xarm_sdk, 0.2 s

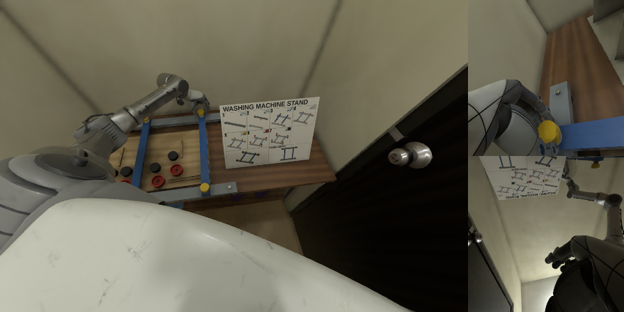R 80 -290 192, 44 -35 82, 51 85 9, 104, tips 9 -10 133, 25 112 135, 7 113 135, -11 113 131. L 672 450 80, -1 1 -100, -82 57 1, 27, tips 15 -29 134, 26 -72 135, 6 -73 134, -11 -43 66. Base. Camera 114 28 719, 49 20 -85, 38 -93 0
right.set_servo_cartesian([79.6, -289.7, 192.3, 6.0, 34.0, -27.7])
right.set_gripper_position(850)
right.move_thumb(8.7, -10.1, 133.0)
right.move_index(24.9, 112.4, 134.9)
right.move_middle(6.5, 112.8, 135.3)
right.move_ring(-11.4, 113.2, 131.3)
left.set_servo_cartesian([672.4, 450.1, 80.0, 179.2, 0.3, -125.0])
left.set_gripper_position(222)
left.move_thumb(15.1, -29.4, 133.7)
left.move_index(26.1, -71.9, 134.8)
left.move_middle(6.4, -73.3, 134.4)
left.move_ring(-10.6, -43.5, 66.3)
base.move(0.0, 0.0, 0.0)

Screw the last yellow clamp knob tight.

right.set_servo_cartesian([80.6, -290.1, 192.2, 6.1, 34.1, -27.7])
right.move_thumb(8.8, -9.9, 133.1)
right.move_index(24.9, 112.2, 134.9)
right.move_middle(6.5, 112.7, 135.4)
right.move_ring(-11.4, 113.0, 131.4)
left.set_servo_cartesian([673.7, 450.2, 81.1, 179.8, -0.1, -142.0])
left.set_gripper_position(100)
left.move_thumb(18.1, -63.3, 120.2)
left.move_index(23.2, -55.3, 129.7)
left.move_middle(5.8, -56.2, 128.4)
left.move_ring(-10.6, -44.0, 63.4)
